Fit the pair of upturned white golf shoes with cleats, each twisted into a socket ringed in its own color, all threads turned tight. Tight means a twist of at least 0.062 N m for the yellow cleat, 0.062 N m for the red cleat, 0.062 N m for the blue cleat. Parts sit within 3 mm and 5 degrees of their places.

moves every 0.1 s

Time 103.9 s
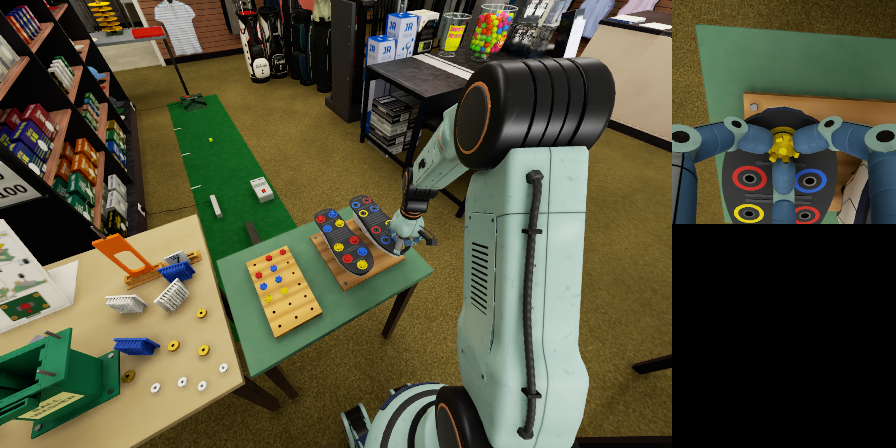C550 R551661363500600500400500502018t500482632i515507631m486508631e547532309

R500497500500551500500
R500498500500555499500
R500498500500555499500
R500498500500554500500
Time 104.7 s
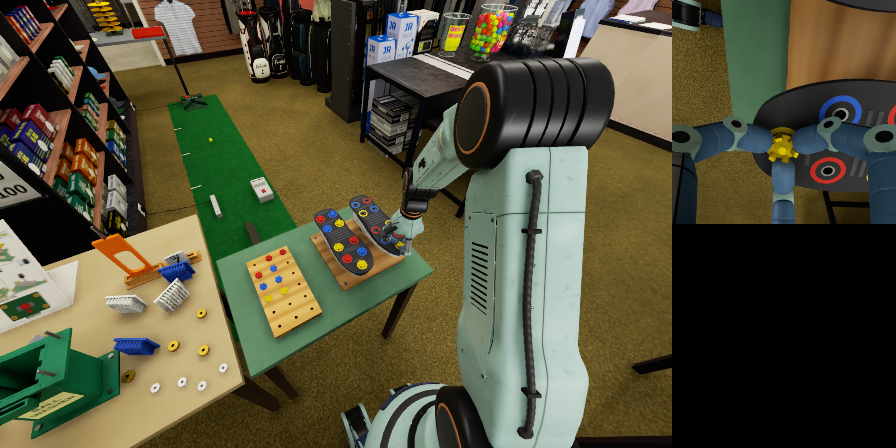C550 R551661363500600500497500600018t500482632i514507631m485508632e547532309

R499498500500556500500
R499498500500556500500
R499498500500555499500
R499498500500555499500
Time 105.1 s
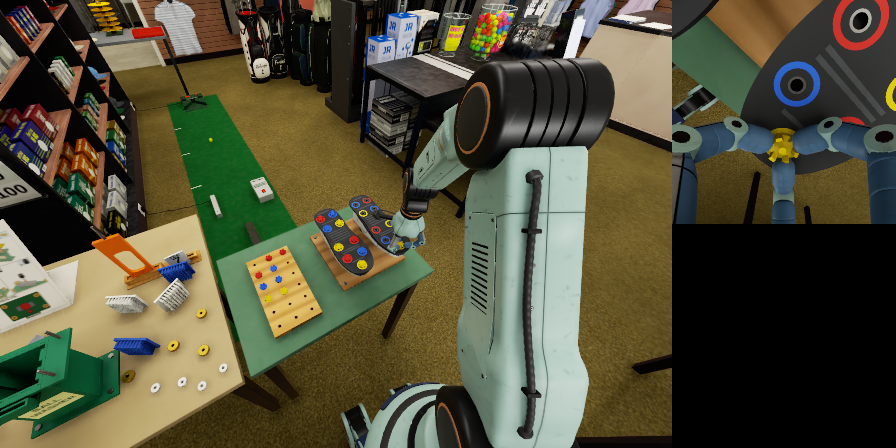C550 R551661363500600500578500562018t500482632i514507631m485508632e547532309

R499498500500556500500
R499497501500556500500
R499497501500551500500t500508495i488495492m510491492
R499498501500533500500i486498491m508488491
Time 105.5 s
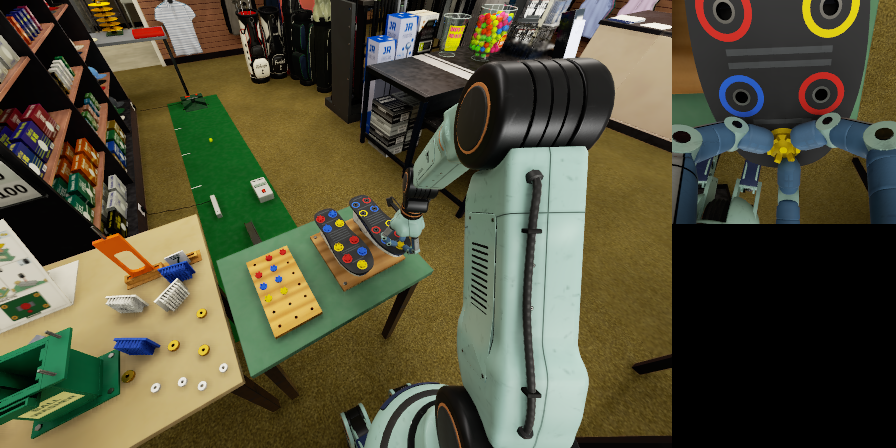C550 R551661363500600500599500487019t500483632i517504632m488513632e547532309

hold
R499498501i485501491m507484491
hold
Rt500505497i490498494m507490493
R499496501t500502499i496500498m502496498
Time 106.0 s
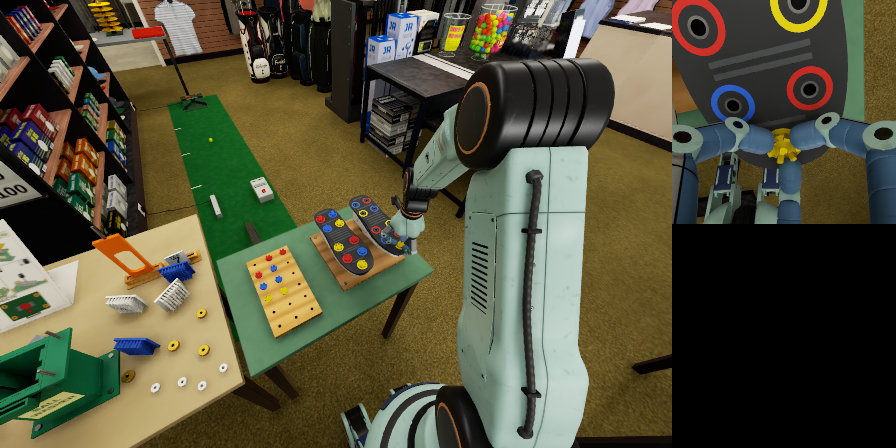C550 R551661363500600500597500477018t500483632i516504632m488513632e547532309

R498492500500499500500t500499500i501500500m499500500
R493485500500489500500t500497500i503502500m497501500
R486479499500478500500t500494500i505502500m496502499
R475477498500472500500t500493500i505505500m493501500
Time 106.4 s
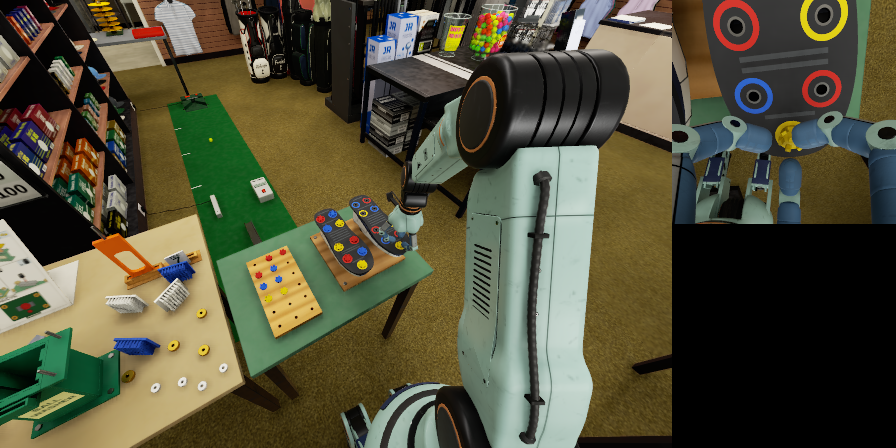C550 R548655363500600500600500493024t500480632i519505632m485514632e546529306

R464478496500470500500i503506500m494500500
R452480495500469500500t500498501i501505501m495498501
R445483495500469500500t500499501
R442487495500469501500i500502500
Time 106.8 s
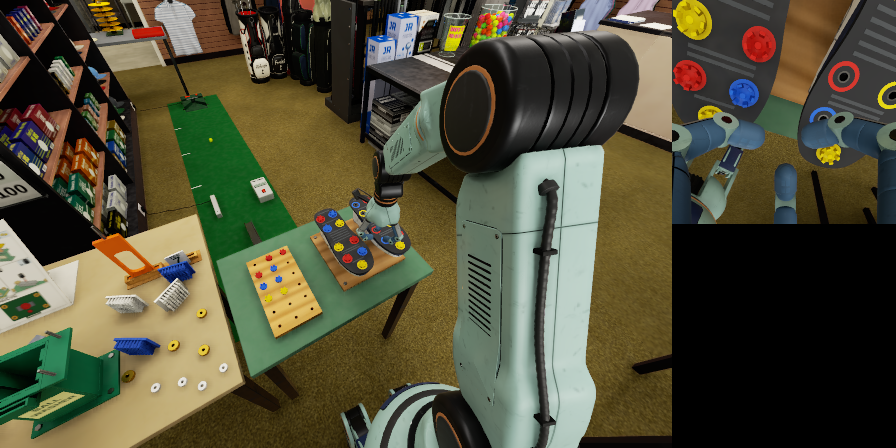C550 R528647362501600500592499538033t500475633i521511632m479513633e538525299

R441491495499470501500i500501500
R441494495499470501500
R440496494500470501500
R440498494500471501500
